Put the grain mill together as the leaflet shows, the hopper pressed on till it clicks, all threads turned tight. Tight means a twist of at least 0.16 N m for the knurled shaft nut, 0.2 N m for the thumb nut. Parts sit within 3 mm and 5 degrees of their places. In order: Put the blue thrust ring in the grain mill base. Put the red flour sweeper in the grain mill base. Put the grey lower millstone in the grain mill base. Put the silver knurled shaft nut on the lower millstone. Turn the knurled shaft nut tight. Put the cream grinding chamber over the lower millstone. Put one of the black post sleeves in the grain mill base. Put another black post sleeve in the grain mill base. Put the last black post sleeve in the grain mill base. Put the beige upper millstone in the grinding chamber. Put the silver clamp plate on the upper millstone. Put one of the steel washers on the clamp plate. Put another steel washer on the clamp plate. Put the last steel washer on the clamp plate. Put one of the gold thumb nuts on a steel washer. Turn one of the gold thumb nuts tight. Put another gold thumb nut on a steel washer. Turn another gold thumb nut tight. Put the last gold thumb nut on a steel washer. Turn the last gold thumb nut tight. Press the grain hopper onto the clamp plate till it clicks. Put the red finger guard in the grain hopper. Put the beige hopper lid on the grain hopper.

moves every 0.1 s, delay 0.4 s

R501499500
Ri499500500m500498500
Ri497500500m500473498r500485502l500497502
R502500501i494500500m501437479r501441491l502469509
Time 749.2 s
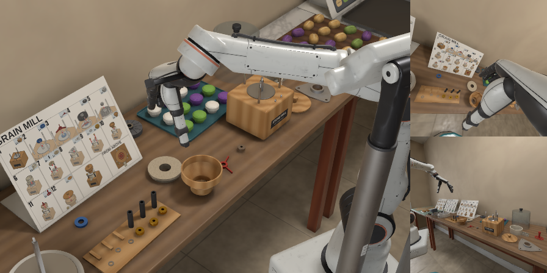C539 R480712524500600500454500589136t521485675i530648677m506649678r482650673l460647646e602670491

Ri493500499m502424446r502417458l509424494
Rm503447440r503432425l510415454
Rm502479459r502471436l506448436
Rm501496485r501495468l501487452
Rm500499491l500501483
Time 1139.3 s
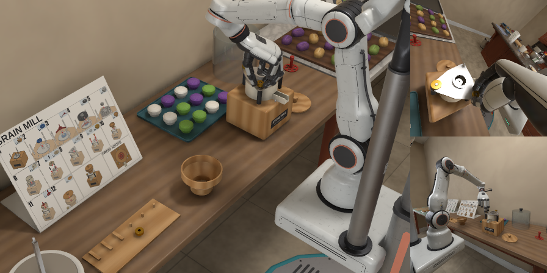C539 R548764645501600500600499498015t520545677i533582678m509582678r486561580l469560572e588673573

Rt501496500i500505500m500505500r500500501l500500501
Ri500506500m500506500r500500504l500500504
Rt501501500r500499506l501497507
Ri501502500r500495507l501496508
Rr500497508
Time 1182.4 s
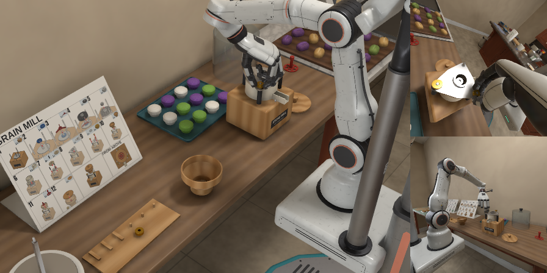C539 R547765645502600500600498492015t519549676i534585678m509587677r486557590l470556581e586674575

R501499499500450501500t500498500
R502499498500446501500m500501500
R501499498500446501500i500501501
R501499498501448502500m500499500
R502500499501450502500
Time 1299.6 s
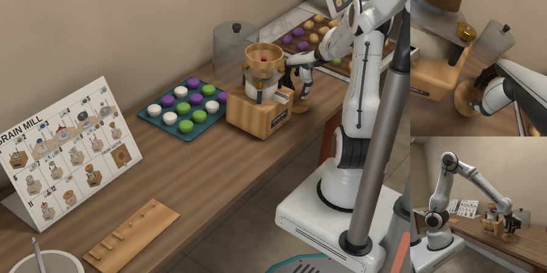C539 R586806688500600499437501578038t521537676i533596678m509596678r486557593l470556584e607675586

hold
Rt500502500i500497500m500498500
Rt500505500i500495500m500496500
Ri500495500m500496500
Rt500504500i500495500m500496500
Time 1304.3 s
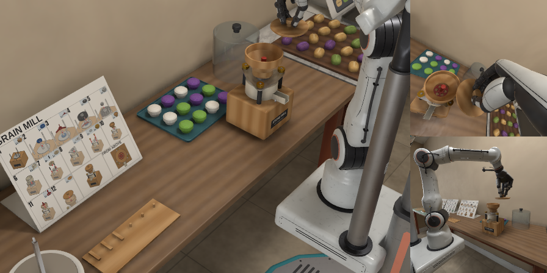C539 R567724674500600501436500577015t522548676i533584678m508584677r486560580l469560572e607670549

R485513488
R491518493
R496519497
R499512499
hold
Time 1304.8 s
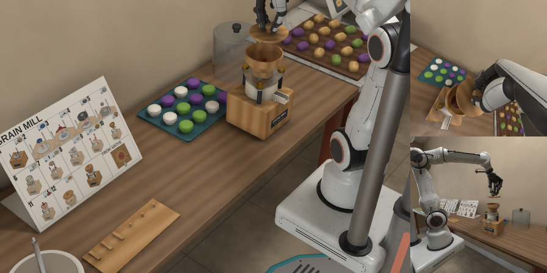C539 R553725663500600501436499577015t522548676i533584678m508584677r486560580l469560572e611671543

hold
hold
hold
hold
R501500500
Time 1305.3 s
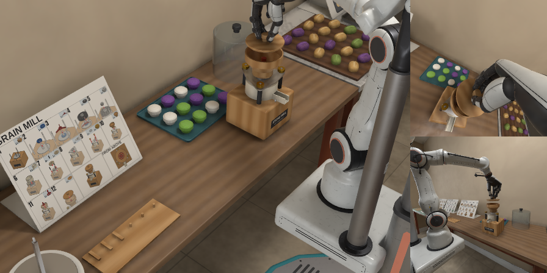C539 R551731662500600501436499577015t522548676i533584678m508584677r486560580l469560572e612671542

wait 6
R501506500500500501500
R501513500499500502500
R501516500499500502500
R501515501499500502500
R501512500
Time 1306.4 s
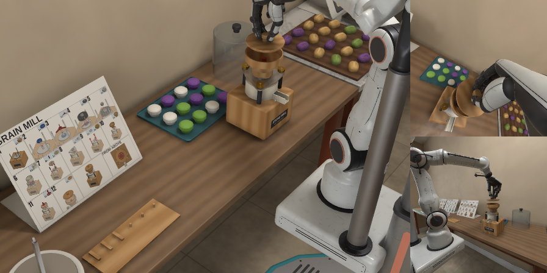C539 R551732662499600501436499577015t522548676i533584678m508584677r486560580l469560572e612671542

R501509500
R500506500
R501505500
hold
hold
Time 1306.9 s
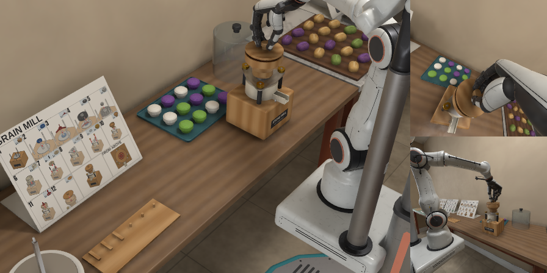C539 R551739662497600499436498577015t522548676i533584678m508584677r486560580l469560572e611671542

Rt501517495i499491497m500493497r500501500
Rt500506498i500497499m500498499
Rt500499500i500501500m500501500r500499500
Rt500499500i499501500m500501500r500499500
Rt500498500i499502500m500502500
R500501500t500498500i499502500m500502500
Rt500495500i500507500m500506501r500500502l500499502
Rt500488500i500514499m500514500r500497504
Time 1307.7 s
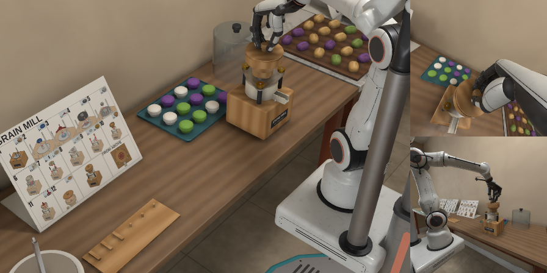C539 R551741662496600500436498577018t522546676i534585678m508585677r486560580l469560572e611671542

Rt499480500i500521499m500521501r500498508l501497507
Rt499475500i500518500m500527500l502496506
Rt500480500i500515500m500520500r500500504l501498507
Rt500490500i500510500m500509500r500500503l501499505
Rt500498500r500500503l500501504
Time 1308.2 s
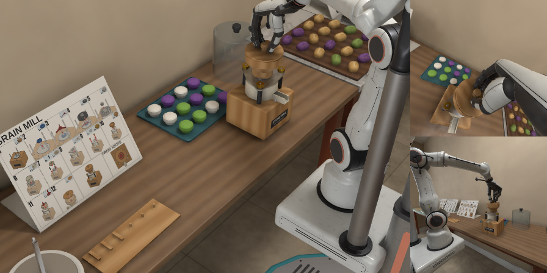C539 R551741662497600499436498577031t522540676i533593678m508592677r486559582l468559574e611671542

Rt500501500m500499500r500500503l501500502
R500498500r500500503l500500501
R501492500
R501484499r500500502
R502479496
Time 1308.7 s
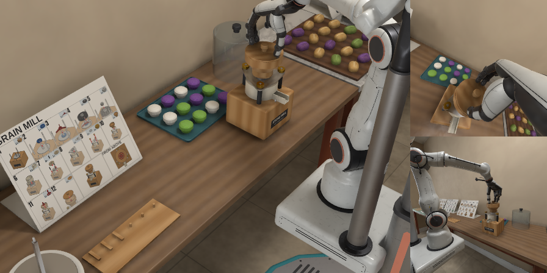C539 R551741662497600499436498577082t521514676i533617678m508618678r486557590l470555583e611671542

R505477491
R510477484
R514479477
R515481475
R510488482
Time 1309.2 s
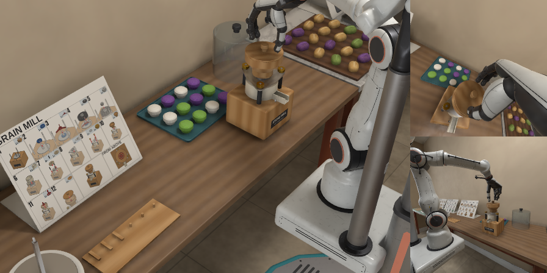C539 R552735661496600499436498577081t521515676i533617678m508618677r486557594l469555584e611671541

R504496493
hold
hold
hold
hold
